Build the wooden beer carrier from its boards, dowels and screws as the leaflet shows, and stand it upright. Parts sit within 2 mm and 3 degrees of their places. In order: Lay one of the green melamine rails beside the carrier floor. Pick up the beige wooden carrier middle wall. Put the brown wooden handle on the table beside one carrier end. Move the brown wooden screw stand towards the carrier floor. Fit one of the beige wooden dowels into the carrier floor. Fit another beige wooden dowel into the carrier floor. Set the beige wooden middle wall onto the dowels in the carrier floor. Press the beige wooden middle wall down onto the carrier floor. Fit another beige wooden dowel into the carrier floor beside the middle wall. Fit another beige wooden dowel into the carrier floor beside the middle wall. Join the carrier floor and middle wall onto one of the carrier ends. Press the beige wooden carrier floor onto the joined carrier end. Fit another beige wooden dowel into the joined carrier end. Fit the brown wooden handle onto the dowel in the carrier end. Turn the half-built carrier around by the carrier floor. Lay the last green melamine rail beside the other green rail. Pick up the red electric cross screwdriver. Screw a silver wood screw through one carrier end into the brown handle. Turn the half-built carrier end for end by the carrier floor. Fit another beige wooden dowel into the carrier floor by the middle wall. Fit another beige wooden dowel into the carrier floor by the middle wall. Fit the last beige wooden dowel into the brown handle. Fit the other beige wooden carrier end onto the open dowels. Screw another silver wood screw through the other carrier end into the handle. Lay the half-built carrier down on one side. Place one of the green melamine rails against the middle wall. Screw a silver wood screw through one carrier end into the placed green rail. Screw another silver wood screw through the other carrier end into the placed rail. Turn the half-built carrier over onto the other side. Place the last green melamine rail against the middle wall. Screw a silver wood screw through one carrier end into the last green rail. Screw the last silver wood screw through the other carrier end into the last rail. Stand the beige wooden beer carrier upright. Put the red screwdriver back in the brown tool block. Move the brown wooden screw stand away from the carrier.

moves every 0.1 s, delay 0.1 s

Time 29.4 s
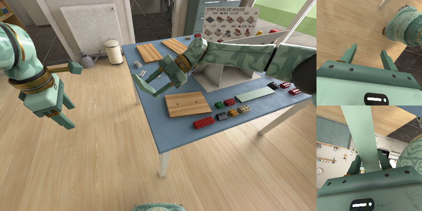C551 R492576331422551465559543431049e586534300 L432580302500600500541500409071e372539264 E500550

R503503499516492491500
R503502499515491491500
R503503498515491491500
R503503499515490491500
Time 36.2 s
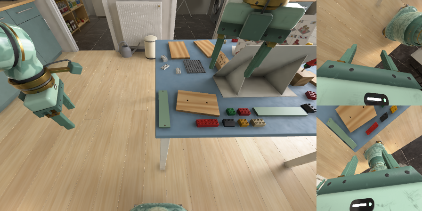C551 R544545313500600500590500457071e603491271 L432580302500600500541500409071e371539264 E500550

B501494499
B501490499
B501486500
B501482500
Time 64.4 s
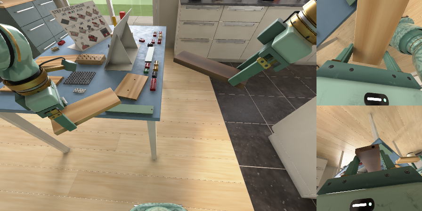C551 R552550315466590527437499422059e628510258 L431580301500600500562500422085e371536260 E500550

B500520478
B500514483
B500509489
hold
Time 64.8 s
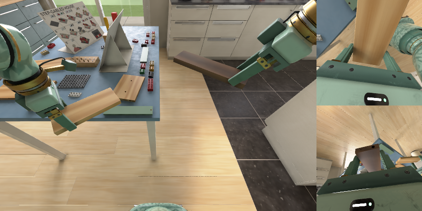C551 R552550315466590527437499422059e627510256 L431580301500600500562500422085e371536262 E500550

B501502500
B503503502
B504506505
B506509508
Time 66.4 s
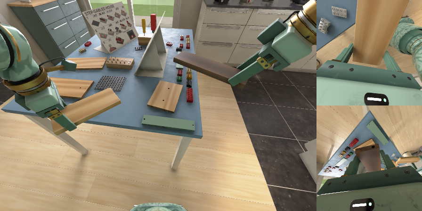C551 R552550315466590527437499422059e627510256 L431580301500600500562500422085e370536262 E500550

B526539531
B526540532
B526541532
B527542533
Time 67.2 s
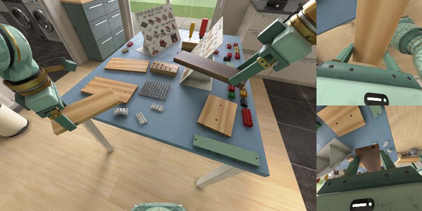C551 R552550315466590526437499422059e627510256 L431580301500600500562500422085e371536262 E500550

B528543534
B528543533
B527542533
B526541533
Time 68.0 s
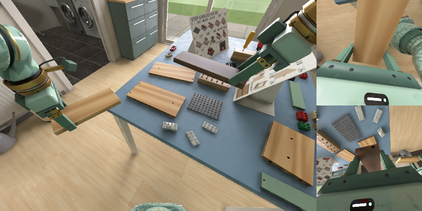C551 R552550315466590527437499422059e630510253 L431580301500600500562500422085e373536262 E500550

B522534527
B521532525
B520529523
B518527522
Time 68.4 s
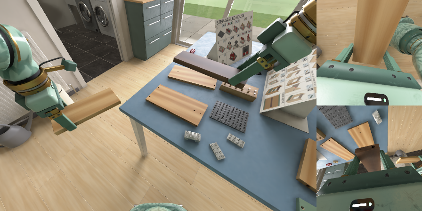C551 R552550315466590527437499422059e630510254 L431580301500600500562500422085e373536262 E500550

B516525520
B515522518
B513520515
B511517513
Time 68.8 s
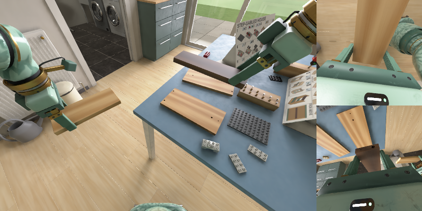C551 R552549315466590527437499422059e629510255 L431580301500600500562500422085e372536262 E500550

B509514511
B508511509
B506508507
B503505504
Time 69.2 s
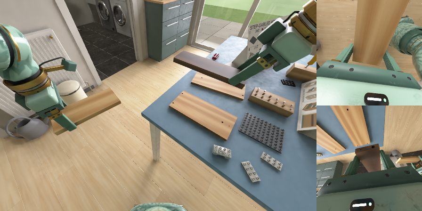C551 R552550315466590527437499422059e628510256 L431580301500600500562500422085e371536262 E500550

hold
hold
hold
hold
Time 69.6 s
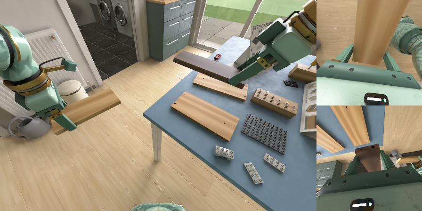C551 R552550315466590527437499422059e627510256 L431580301500600500562500422085e371536262 E500550

hold
hold
R498501496498504501500
R495504494495509501500
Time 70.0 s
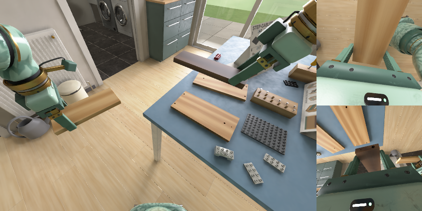C551 R552550314466590526436498423059e627510256 L431580301500600500562500422085e371536262 E500550

R492506491493513500500
R491506490492516500500
R490507489492517501500
R489507490492517501500
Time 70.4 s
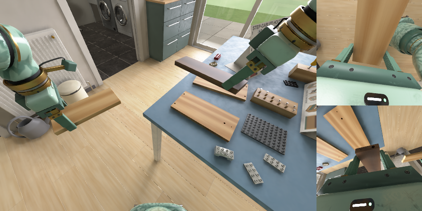C551 R548553311472593523420490440059e625508259 L431580301500600500562500422085e371536262 E500550

R488507491492517501500
R488507492492517500500
R487507492492518500500e487488510
R487506493493518500500e486488510
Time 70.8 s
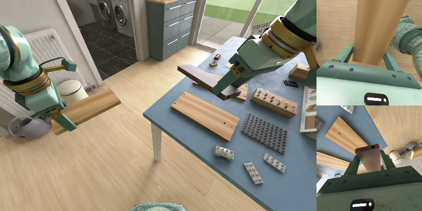C551 R544556308476595518409485461059e621505263 L431580301500600500562500422085e371536262 E500550

R487506494493518499500
R487507495493518499500
R487507496494518499500
R487507497494518499500
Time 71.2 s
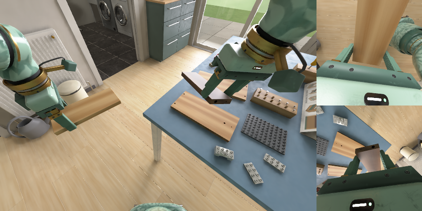C551 R538559306482598513402484489059e615501268 L431580301500600500562500422085e371536262 E500550

R486507497494518499500
R486508498495518498500
R486508499495518498500
R486508500495519498500
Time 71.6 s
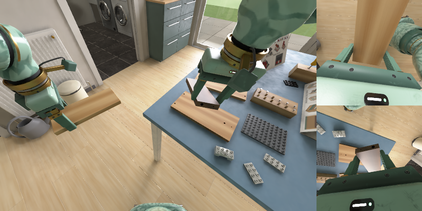C551 R532563305489599508403487520059e605498276 L431580301500600500562500422085e371536262 E500550

R487509501496519498500
R487510502496518497500
R487510502496518497500
R487510503496518497500e477497512
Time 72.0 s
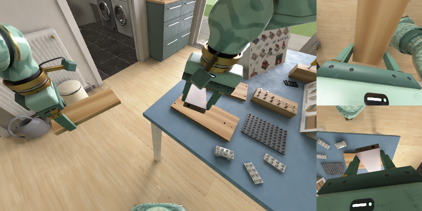C551 R527567306494600503410493544059e599498281 L431580301500600500562500422085e371536262 E500550

R488510504497519496500
R489511504497519496500
R489512504497519496500
R489512505498518496500
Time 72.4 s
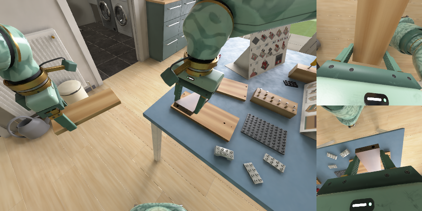C551 R521573308500600498428502570059e587498287 L431580301500600500562500422085e371536262 E500550

R490512506498518496500
R491512507498518495500
R492514507498519495500
R492514507499519495500
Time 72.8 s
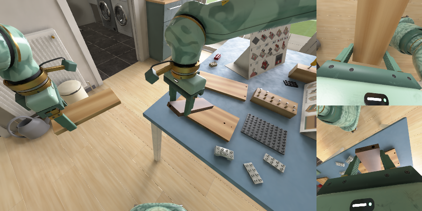C551 R517579311506600493450509586059e578501292 L431580301500600500562500422085e371536262 E500550

R492514507499518494500
R493514508499518494500
R494515508500518494500
R495515508500518494500
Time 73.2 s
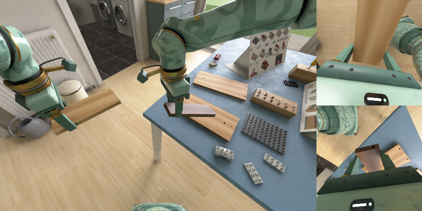C551 R514585314512599489473514595059e572503295 L431580301500600500562500422085e371536262 E500550

R496515508500518493500
R497515508500518493500
R498516508501518493500
R499516508501518493500
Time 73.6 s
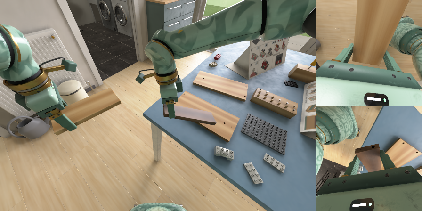C551 R512591317518597484501516599059e564508298 L431580301500600500562500422085e371536262 E500550

R499516508501518493500
R500516508501518492500
R501516507502518492500
R502516507502517492500
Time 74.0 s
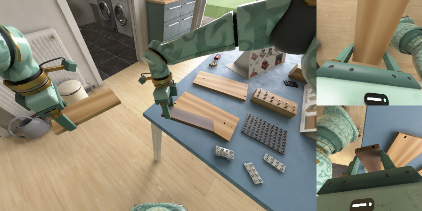C551 R512600321524595479533513594059e556516300 L431580301500600500562500422085e371536262 E500550

R503516507502517492500
R503516506502517491500
R503517506503517491500
R504519505503516492500e490522504
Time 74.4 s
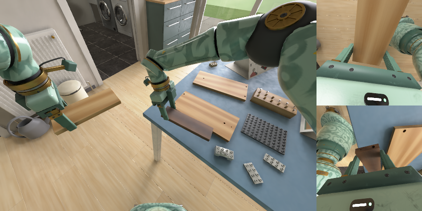C551 R513607324530592475557504582059e550522301 L431580301500600500562500422085e371536262 E500550

R504523503502511494500e496528505
R502526501501505497500e500529504
R501523500500502499500
R500516500
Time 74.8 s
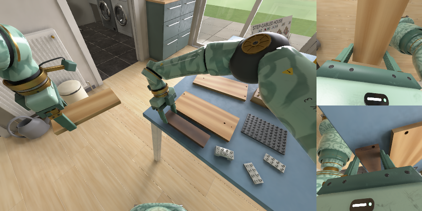C551 R514616325532591473565500576059e549531303 L431580301500600500562500422085e371536262 E500550

R500508500
hold
hold
hold
R501501499500500499522
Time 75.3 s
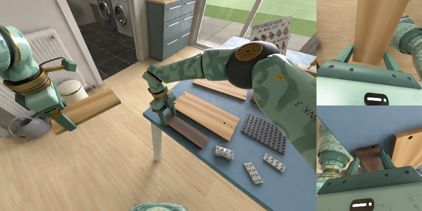C551 R514619326532591472566500576059e548535303 L431580301500600500562500422085e371536262 E500550

hold
R500500499500500500500
hold
R498493501
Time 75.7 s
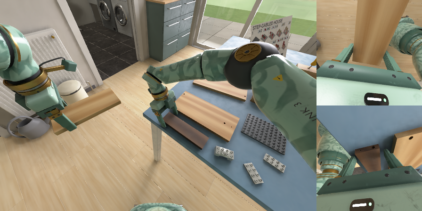C551 R514620325532591472566500575081e548535303 L431580301500600500562500422085e371536262 E500550

R494484504
R493472506500499501500
R497463505500497502500
R505457501500493505500
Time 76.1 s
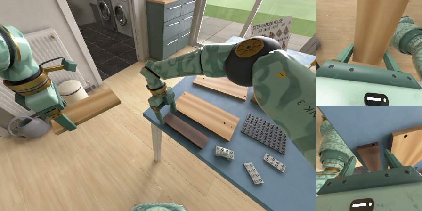C551 R512611327532591473565500576081e548529302 L431580301500600500562500422085e371536262 E500550

R515456495501489508500
R522456491501486510500
R525455489501486510500
R525454488501485509500
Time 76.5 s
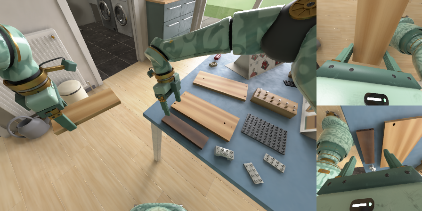C551 R518593325525595479551506586081e565512299 L431580301500600500562500422085e371536262 E500550

R524455488502485509500
R524455489502485509500
R525455489502485509500
R525455489503485508500
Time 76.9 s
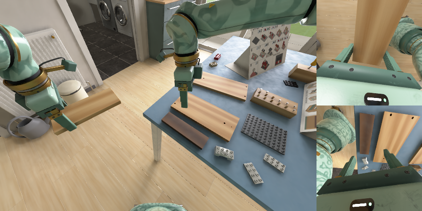C551 R529574321515598488530508595081e583500290 L431580301500600500562500422085e371536262 E500550

R524455489503485507500
R524455489503484507500
R524456489504485507500
R521461490504486506500
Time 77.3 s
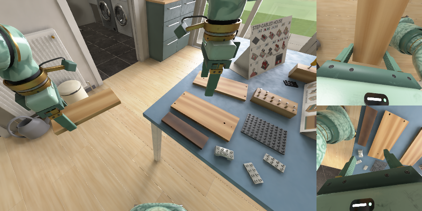C551 R539555317506600496507504600081e598493278 L431580301500600500562500422085e371536262 E500550

R517469492503489504500
R511480495501493502500
R505491498500497501500
hold
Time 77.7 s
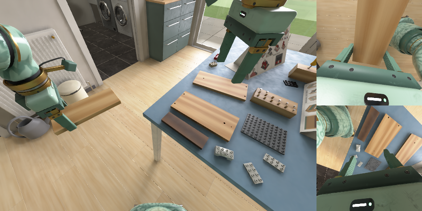C551 R545544314500600500493500600081e604492271 L431580301500600500562500422085e371536262 E500550

hold
hold
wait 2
R499500499
hold
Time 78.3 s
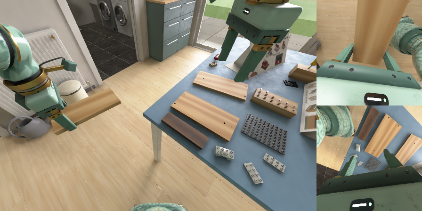C551 R545544314500600500493500600081e604492271 L431580301500600500562500422085e371536262 E500550

hold
hold
B500497500
B498488499
B496475498
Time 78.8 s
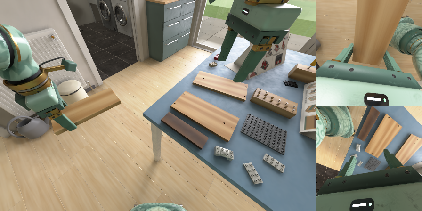C551 R545544314500600500493500600081e604492272 L431580301500600500562500422085e371536262 E500550

B494463497
B493455497
B493451496
B493450496
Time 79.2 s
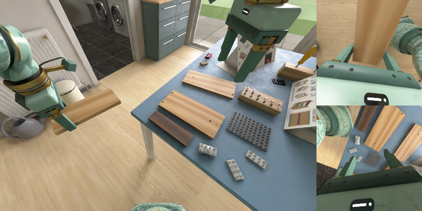C551 R545544314500600500493500600081e601492272 L431580301500600500562500422085e368536262 E500550

B493453497
B493460497
B495471497
B498484499
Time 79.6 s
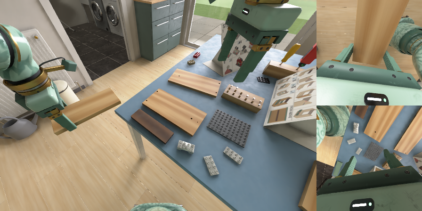C551 R545544314500600500493500600081e603492272 L430580301500600500562500422085e370536262 E500550

hold
hold
hold
hold
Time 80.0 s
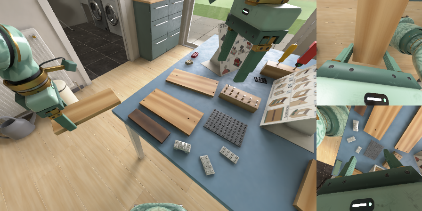C551 R545544314500600500493500600081e604492271 L431580301500600500562500422085e371536262 E500550

hold
hold
hold
hold
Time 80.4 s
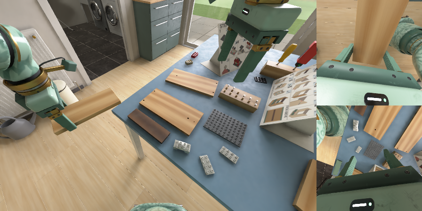C551 R545544314500600500493500600081e604492272 L431580301500600500562500422085e371536262 E500550

R502501500500500500529
R509507506500503500500
R518514512500506500500
R528521518500509500500
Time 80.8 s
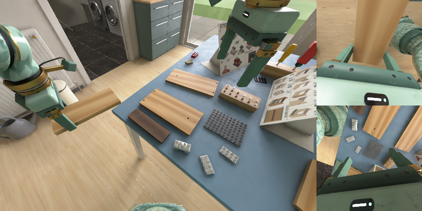C551 R549547317500600500497500600110e606494272 L431580301500600500562500422085e371536262 E500550

R533526522500511500500
R536529524500513500500
R536528525500513500500
R537528525501512499500
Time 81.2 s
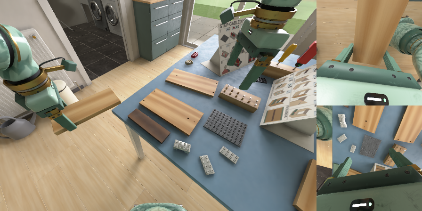C551 R561557325500600499512501599110e610499272 L431580301500600500562500422085e371536262 E500550

R537529525501512499500
R537529525500513500500
R537529525500513500500
R537529525501512499500
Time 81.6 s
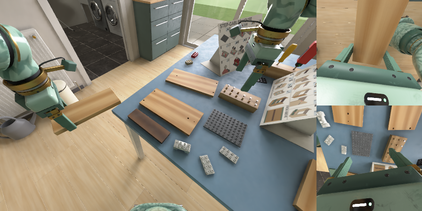C551 R578571338499600499532502595110e614509275 L431580301500600500562500422085e371536262 E500550

R537529525501512499500e503523509
R537528525501513500500
R537529525501513500500
R536528525501512499500
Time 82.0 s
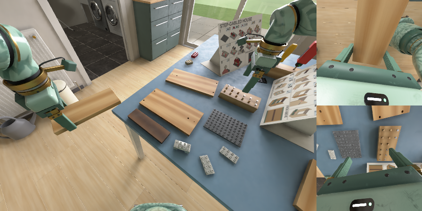C551 R594583348499600499549501587110e614518280 L431580301500600500562500422085e371536262 E500550

R535529525500512499500
R531532523501511499500
R526534518501509500500
R516532511501505500500
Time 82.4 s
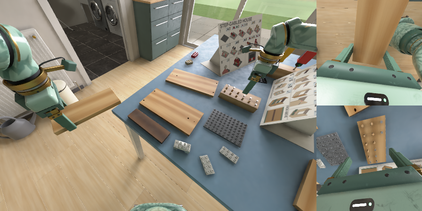C551 R606595357500600499561501579110e610526285 L431580301500600500562500422085e371536262 E500550

R505526504
R500515501
hold
hold
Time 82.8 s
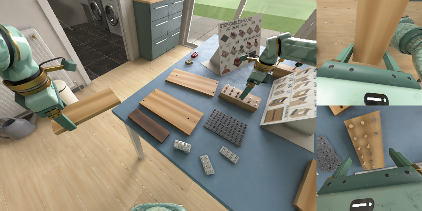C551 R609605359500600499564501577110e608533288 L431580301500600500562500422085e371536262 E500550

hold
hold
R498498502
R498496503500500501500
R498497502
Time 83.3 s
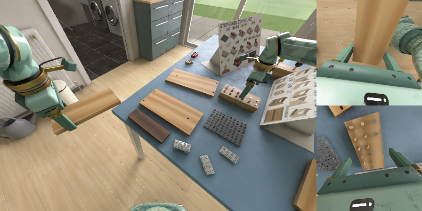C551 R609604360499600499563501577110e607533289 L431580301500600500562500422085e371536262 E500550

R499498500501500501500
R500499500
hold
hold
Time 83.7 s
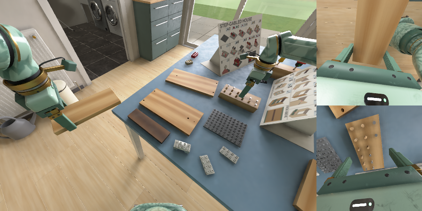C551 R608604360498600500563501577110e607533289 L431580301500600500562500422085e371536262 E500550

R500511499500499500493
R500522499
R500526499
R500522500
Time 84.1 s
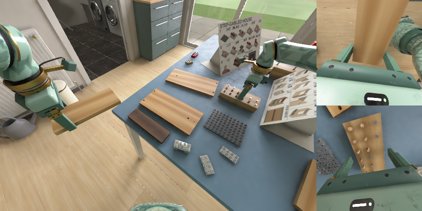C551 R608610360498600500563501578103e607536289 L431580301500600500562500422085e371536262 E500550

R499519500
R499517499
R500511499
hold
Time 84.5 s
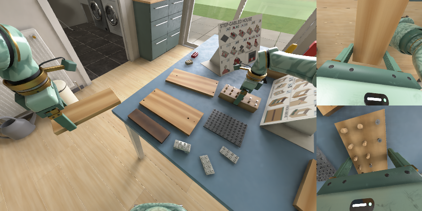C551 R608618360498600500563501578103e605541290 L431580301500600500562500422085e371536262 E500550

hold
hold
hold
R500500500500500500460
R500499500500500500460
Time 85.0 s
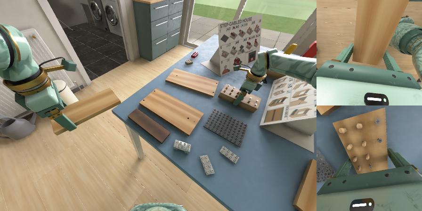C551 R608618360498600500563501578090e605542291 L431580301500600500562500422085e371536262 E500550

R500499500500500500460
R500499499500500500490
R500499499500500500490
R500499499500500500490
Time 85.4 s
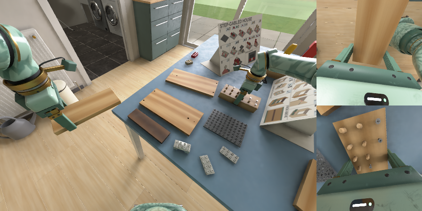C551 R608618360498600500563501578090e605542290 L431580301500600500562500422085e371536262 E500550

hold
hold
hold
hold
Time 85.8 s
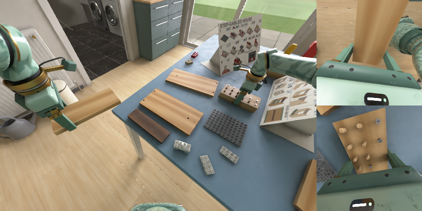C551 R608618360498600500563501578090e605542290 L431580301500600500562500422085e371536262 E500550

R500487499
R499474498499499500500
R494463491500494500500
R489460482500489500500
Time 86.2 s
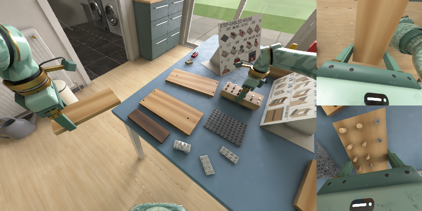C551 R607610358499600499560501580090e608536288 L431580300500600500562500422085e371536262 E500550

R486463475500485500500
R483468473500483500500
R482471472500482501500
R482470471499481501500e515480479
